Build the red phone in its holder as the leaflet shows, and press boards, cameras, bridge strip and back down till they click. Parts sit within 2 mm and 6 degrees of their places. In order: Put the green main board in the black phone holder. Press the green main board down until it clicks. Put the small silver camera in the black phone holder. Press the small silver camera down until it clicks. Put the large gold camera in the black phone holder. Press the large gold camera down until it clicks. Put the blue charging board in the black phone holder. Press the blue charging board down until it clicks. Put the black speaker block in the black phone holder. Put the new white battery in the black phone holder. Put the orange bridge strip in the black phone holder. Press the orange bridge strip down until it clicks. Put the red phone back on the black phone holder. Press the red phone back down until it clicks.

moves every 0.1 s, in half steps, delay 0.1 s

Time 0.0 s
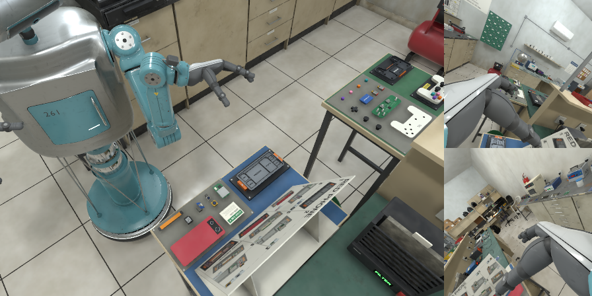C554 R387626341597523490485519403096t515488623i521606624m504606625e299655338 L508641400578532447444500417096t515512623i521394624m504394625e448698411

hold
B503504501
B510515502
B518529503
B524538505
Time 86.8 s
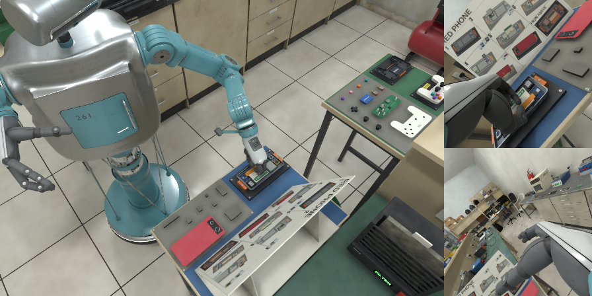C554 R415626337597523492487519403096t515488623i521606624m504606625e326655333 L524724391505600499446503584006t518468614i517438618m506457574e499694483

L454454436494496508500t498521503i500481501
L444486419490496515500
L439502413486496520500
L437506412485494521500
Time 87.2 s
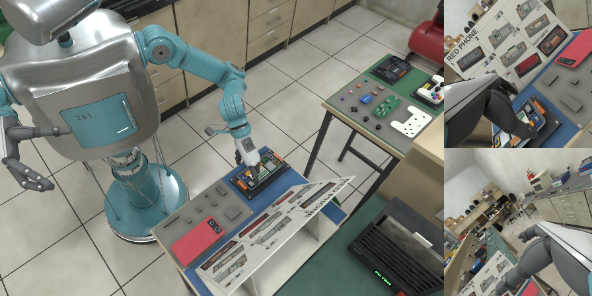C554 R415626338597523492487519403096t515488623i521606624m504606625e326655333 L515714379499600495444504583057t515502625i515404626m506457574e503695469

L436506414484494523500
L438508415483494525500
L439512413483492525500
L441518417484492523500
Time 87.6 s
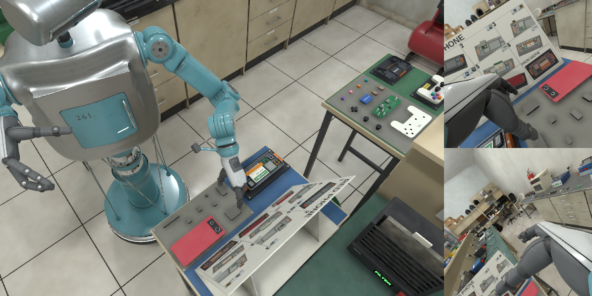C554 R415626338597523492487519403096t515488623i521606624m504606625e326655333 L500715360483597484440503580058t515503625i515403626m506457574e497703452

L447530426486494517500
L457538440488496514500
L468538455491498509500
L479532471495498507500
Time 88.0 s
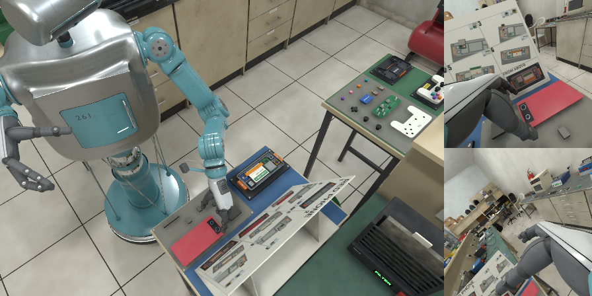C554 R415626338597523492487519403096t515488623i521606624m504606625e326655333 L488721343471592473436502577058t515503625i515403626m506457574e487708442

L489520485
hold
hold
hold
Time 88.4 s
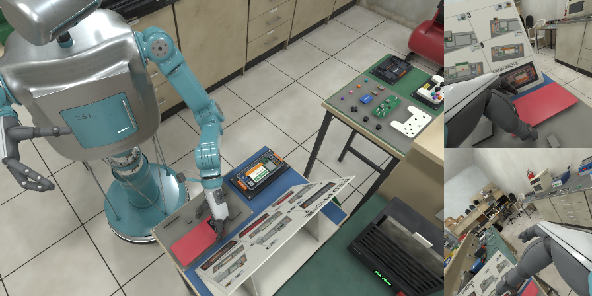C554 R415626338597523492487519403096t515488623i521606624m504606625e326655333 L485725339468590471435501576058t515503625i515403626m506457574e484710440

hold
L473508479500500497500
L453516459
L461518465
L482514485
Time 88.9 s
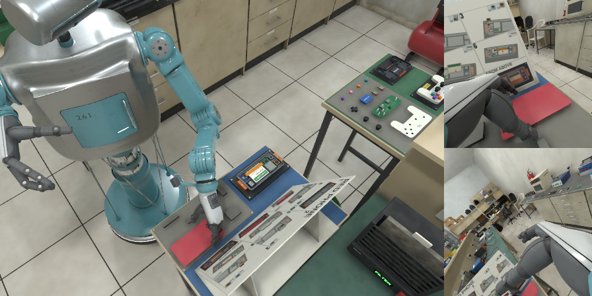C554 R415626338597523492487519403096t515488623i521606624m504606625e326655333 L480727335469591471435502576058t515503625i515403626m506457574e481711436

L497512498
L500510500
hold
hold
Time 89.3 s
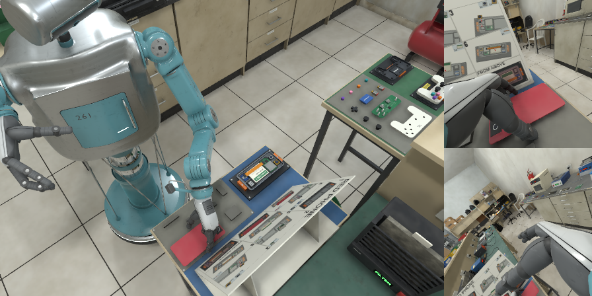C554 R415626338597523492487519403096t515488623i521606624m504606625e326655333 L478729333469591471435502576059t515503625i515403626m506457574e479711435

Lt500499500
hold
Lt500498500i500502500
Lt500495500i500504500
Li500504500
Lt500495500i500504500
Lt500495499i500504497
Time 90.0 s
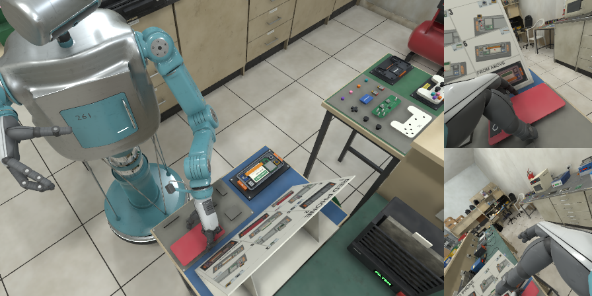C554 R415626338597523492487519403096t515488623i521606624m504606625e326655333 L478729333469591471435502576055t516501624i515407626m506457574e479711435

Lt499495497i500504496
Lt499494497i500504495
Lt499495501i500504502m500500499
Lt500493503i500510504m501500497
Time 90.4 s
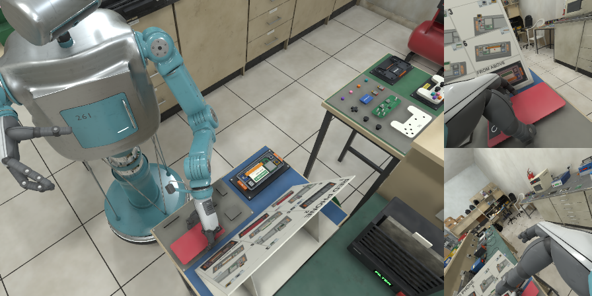C554 R415626338597523492487519403096t515488623i521606624m504606625e326655333 L478730333469591471435502576049t516497622i515410622m506457574e479711435

Lt500490503i500513504
L500500500m500500497
L499486502t499488500i501512498m500500497
L504470505m500500497
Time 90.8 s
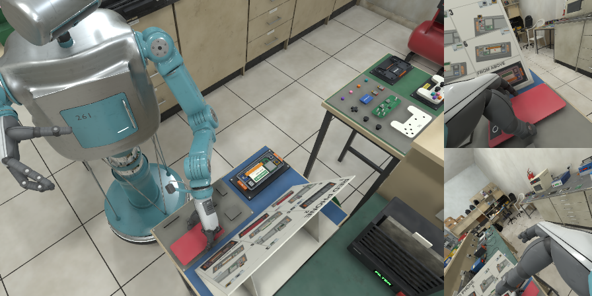C554 R415626338597523492487519403096t515488623i521606624m504606625e326655333 L478729333469591471435502576049t516497625i515411625m506457571e479711435

L519460521t500488500m500500497
L538464544
L556478564i501511500m500500497
L566492576
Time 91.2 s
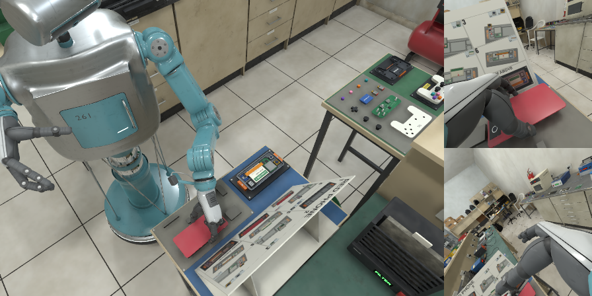C554 R415626337597523492487519403096t515488623i521606624m504606625e326655333 L482722338469591471435502576049t515498624i515412623m506457568e483710437

L570498581t501488500m500500497
L571500584e540480589
L571500584
L572500582i500511500m500499498
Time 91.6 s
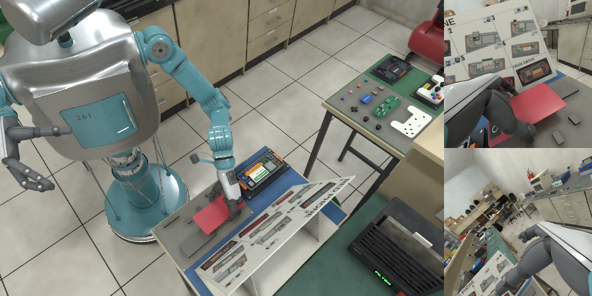C554 R415626338597523492487519403096t515488623i521606624m504606625e326655333 L497721355469591471435503576049t515497624i515411624m506456564e491708455

L570500581
L570500581
L570502581
L568502580
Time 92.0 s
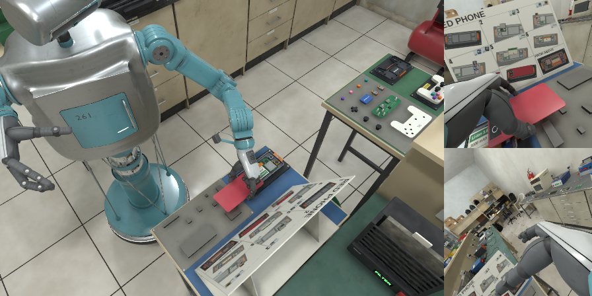C554 R415626338597523492487519403096t515488623i521606624m504606625e326655333 L512721372469591471435503576049t515497624i515411624m506456563e496701473

L563504571
L552508561
L539510545
L529508532
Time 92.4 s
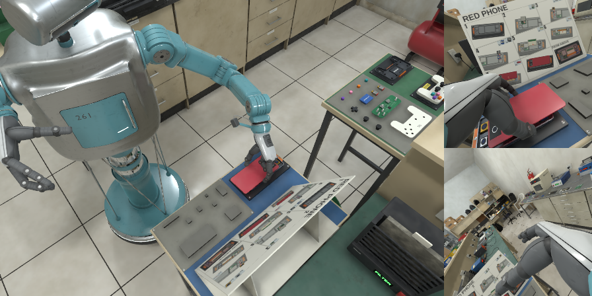C554 R415626338597523492487519403096t515488623i521606624m504606625e326655333 L526722388469591471435503576049t515497624i515411624m506456563e496696485

L515504518
hold
L500500500
L500500500502498501500
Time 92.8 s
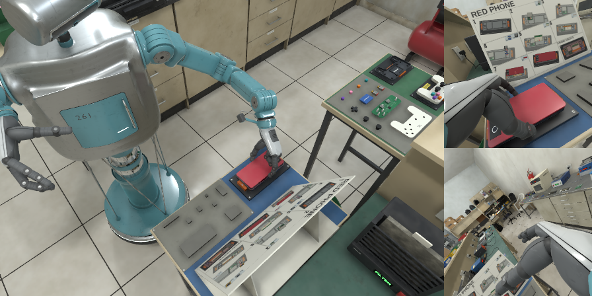C554 R415626338597523492487519403096t515488623i521606624m504606625e326655333 L529723392469591471435502576049t515497624i515411624m506456563e495695487

hold
hold
L501502496503502500500
L502504494507502500500
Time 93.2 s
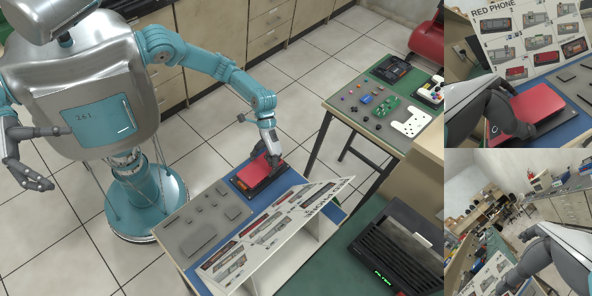C554 R415626338597523492487519403096t515488623i521606624m504606625e326655333 L529723392469591471435502576049t515497624i515411624m506456563e496695487

L502506494
L501508498
L500506500
L500504500
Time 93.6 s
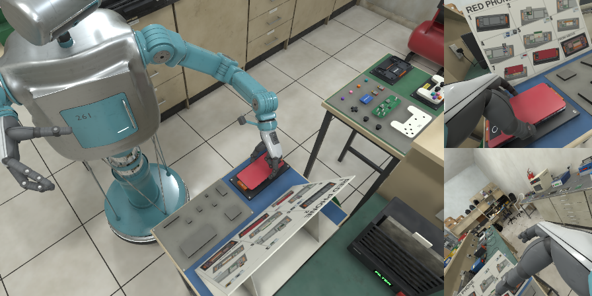C554 R415626338597523492487519403096t515488623i521606624m504606625e326655333 L530724391469591475435499576049t515497624i515411624m506456563e497694486

hold
hold
hold
L500500500500502500500
hold
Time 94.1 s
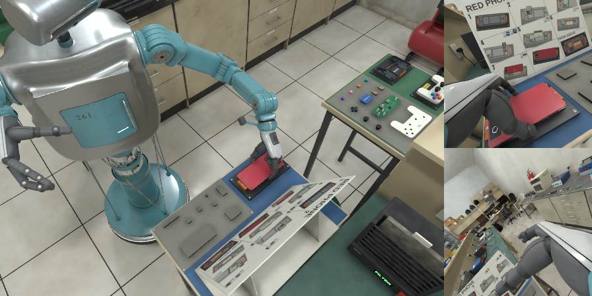C554 R415626338597523492487519403096t515488623i521606624m504606625e326655333 L530725391469591475435499576049t515497624i515412624m506456563e497694486

L500500500500502500500
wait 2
Lt501491500i501508500
Lt500497500i500503500
Lt500501500i500500501
Lt500501500i500499502
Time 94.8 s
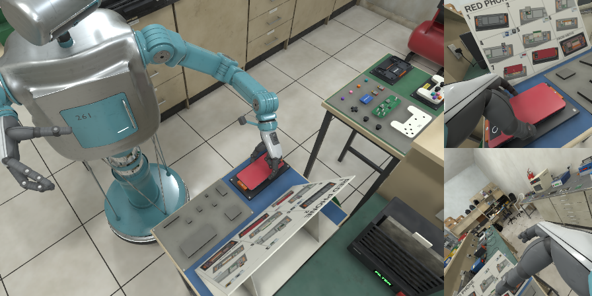C554 R415626338597523492487519403096t515488623i521606624m504606625e326655333 L530725391468591475436499577050t515498624i515411623m506456563e497694486

Lt500502501i500498502
Lt500502500i500498501
Lt500502500i500498500
Lt500501500i500498500m500501505
Lt500499500m500501506
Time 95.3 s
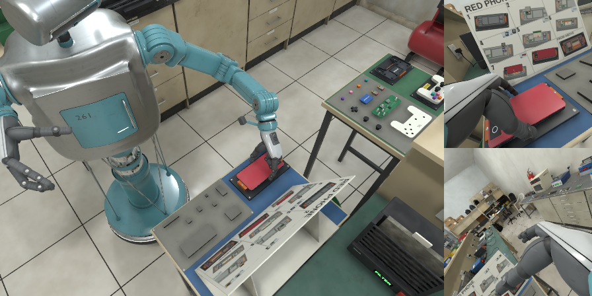C554 R415626338597523492487519403096t515488623i521606624m504606625e326655333 L530725391468591475436499577055t515501624i515408625m506456563e497694486

L500490500t500499500m500500506
L498480499m500500506
L498478499m500500505
L500482500m500500504
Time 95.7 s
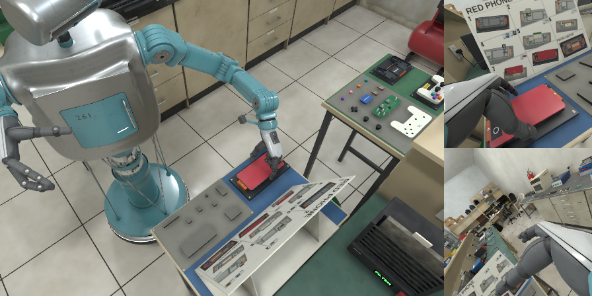C554 R415626338597523492487519403096t515488623i521606624m504606625e326655333 L529723391468591475436499577054t515500624i515406625m506456570e498694486

L502490501
hold
Lm500500501
hold
L500502500t500503500i501497500
L500510500497498500500
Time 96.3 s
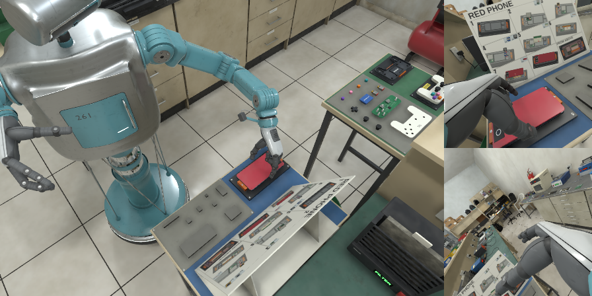C554 R415626338597523492487519403096t515488623i521606624m504606625e326655333 L530720391468591475436499577054t515500624i515406625m506456574e499693486

L500518503496498499500t500502500i500498500
L500518503496498499500
L499514502
L499510502
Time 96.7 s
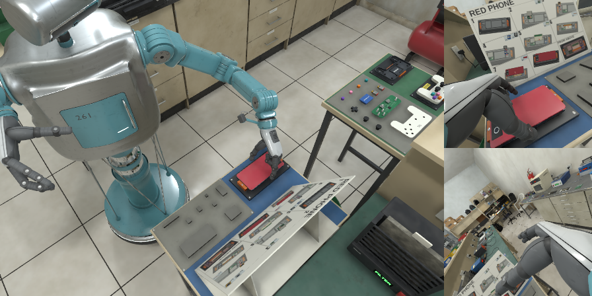C554 R415626338597523492487519403096t515488623i521606624m504606625e326655333 L530723392469591472435501576058t515503624i515403625m506456574e496695486

L500508500
hold
hold
hold
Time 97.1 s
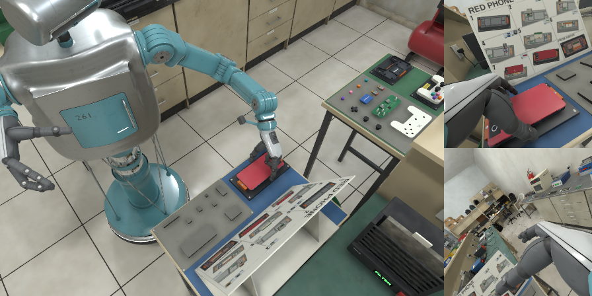C554 R415626338597523492487519403096t515488623i521606624m504606625e326655333 L530725392469591472435501576058t515503624i515403625m506456574e496695487

Lt500494500i500505500
hold
Lt500495500i500504500
Lt500495496i500504497
Lt500498500i500504496
Lt500497501i500502501
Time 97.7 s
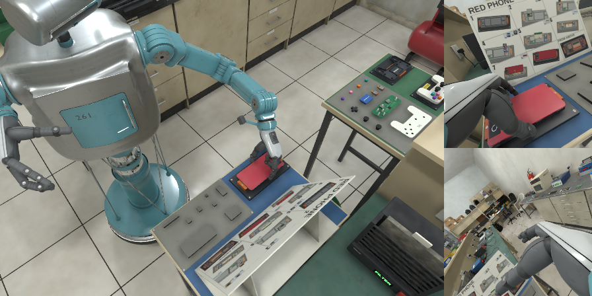C554 R415626338597523492487519403096t515488623i521606624m504606625e326655333 L529725392469591472435501576050t515497624i515409625m506456574e496695487

Lt500493502i500505503m500500498
Lt501488501i501509503m500500497
Lt500488500i501511501m500500497
L500498500t500488500m500500497
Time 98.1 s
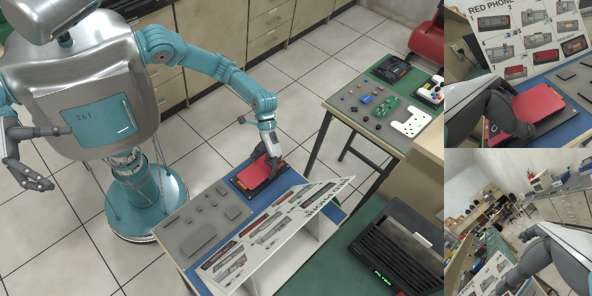C554 R415626338597523492487519403096t515488623i521606624m504606625e326655333 L529725392469591472435501576049t515496624i515410625m506456573e496695487

Lm500500497
L500500500m500500497
L500502500500498500500m500500497
hold
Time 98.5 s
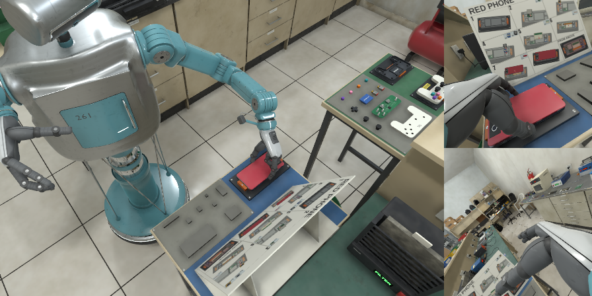C554 R415626338597523492487519403096t515488623i521606624m504606625e326655333 L529725392469591472435501576048t515496624i515410625m506456569e496695487

Lm500500497
hold
Lm500500497
Lt500494500i500505500m500500499
Lt500501500i500501500m500500502
Li500499500m500500502
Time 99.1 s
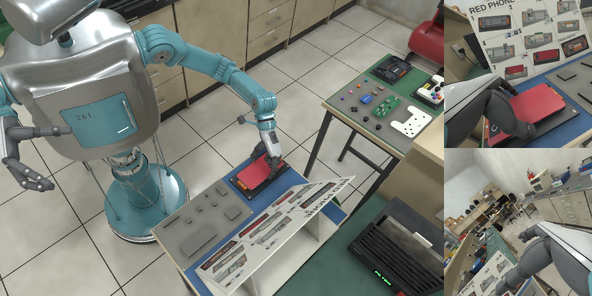C554 R415626338597523492487519403096t515488623i521606624m504606625e326655333 L529725392469591472435501576048t515496624i515410625m506456564e496695487

Lt500501500i500498500
Lt500502500i500498500
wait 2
Lm500500503
Li500499500m500500505
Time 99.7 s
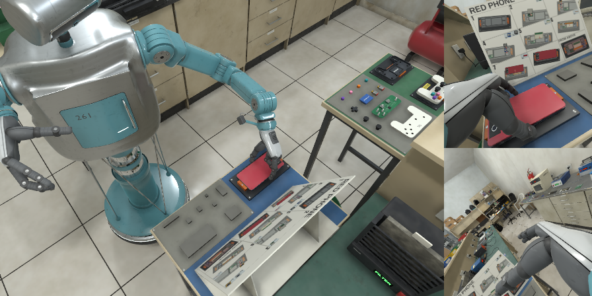C554 R415626338597523492487519403096t515488623i521606624m504606625e326655333 L529725392469591472435501576053t515499624i515407625m506456566e496695487

Lm500500506
L500494500t500501500m500500505
L500484500
L500480500
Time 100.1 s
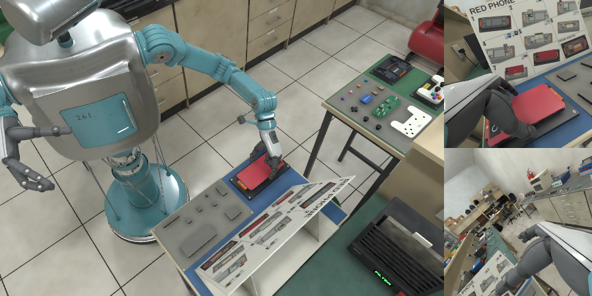C554 R415626338597523492487519403096t515488623i521606624m504606625e326655333 L529724392469591472435501576054t515500624i515406625m506457573e496695487

L500480500
L500486500
hold
L500498500
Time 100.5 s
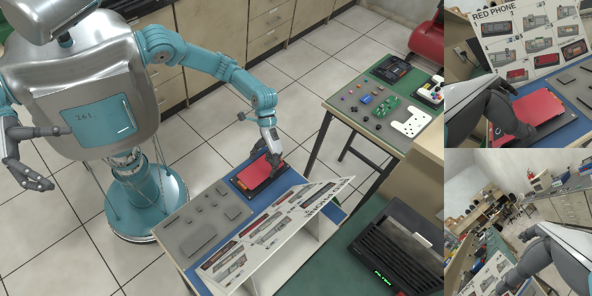C554 R415626338597523492487519403096t515488623i521606624m504606625e326655333 L529720392469591472435501576054t515500624i515406625m506456574e497694487

hold
hold
L498498499505500493500t500496499i500506497
L497496498511500488500t500491493i500511488
L498496496513500485500t501487486i501513483
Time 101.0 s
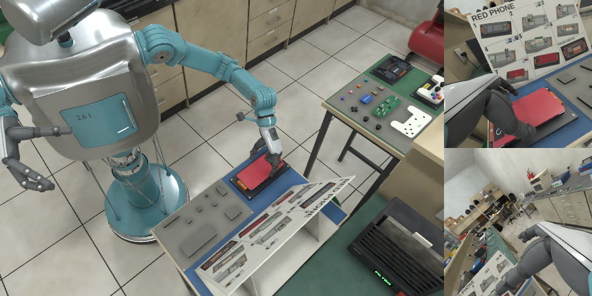C554 R415626338597523492487519403096t515488623i521606624m504606625e326655333 L529720392472592474435501576049t515498624i515411624m506456574e497694487

L498498496513500485500t501489484i501510486
L497500498512500486500t501493490i501503493
L497504498512500486500t500495494i500503498
L497508498513500485500t500498499i500501499
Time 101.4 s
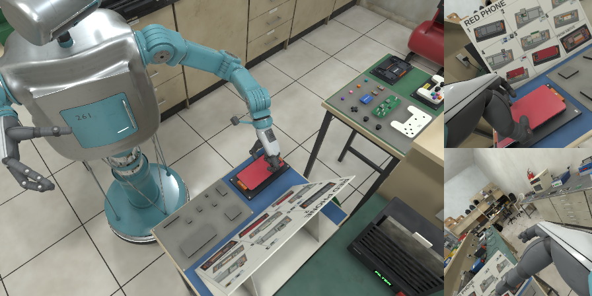C554 R415626338597523492487519403096t515488623i521606624m504606625e326655333 L529720391482597483435501576030t516484608i516423608m506456574e500691486

L497510498513500485500t500500499i500502500
L497512498512500486500t500499499
L498516499512500486500t500499499
L497520498513500485500
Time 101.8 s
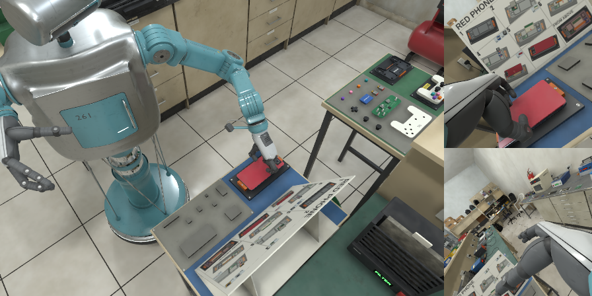C554 R415626338597523492487519403096t515488623i521606624m504606625e326655333 L529722391493599492435501576027t516482606i516425608m506456574e502690484

L497522498512500486500
L500518497507500490500
L500516500502500497500
L499514502
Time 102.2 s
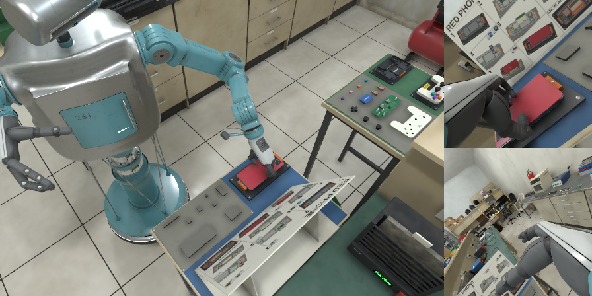C554 R415626338597523492487519403096t515488623i521606624m504606625e326655333 L529727391501600499435502576027t516482606i516425608m506456574e503690482

L498514503t501500500
L498518503
L497524505
L497526505t501501501
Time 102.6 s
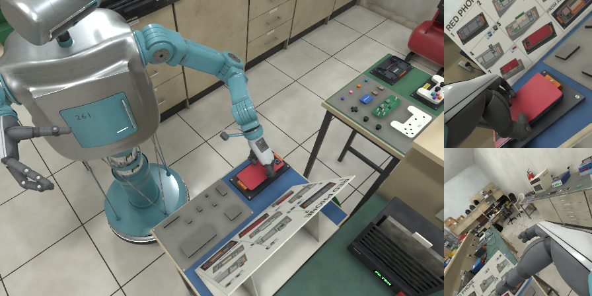C554 R415626338597523492487519403096t515488623i521606624m504606625e326655333 L529727391502600498435502576026t516481606i516424607m506456574e502691482

L497530505
hold
hold
hold
L497492505t500509506i499494505
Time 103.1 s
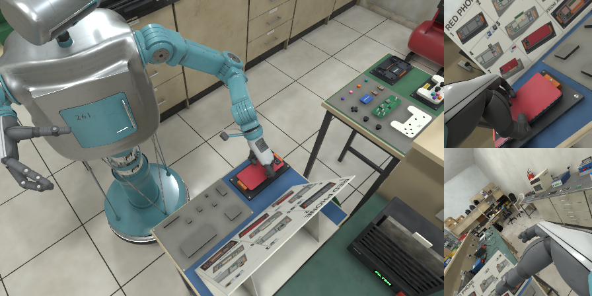C554 R415626338597523492487519403096t515488623i521606624m504606625e326655333 L529727391501600499435502576026t516480606i516424607m506456574e502691482

L494458508t498517514i499486515
L487426515t498519516i500486517
L476418527t499509511i500495510
L467432536498500499500t500501504i500500503
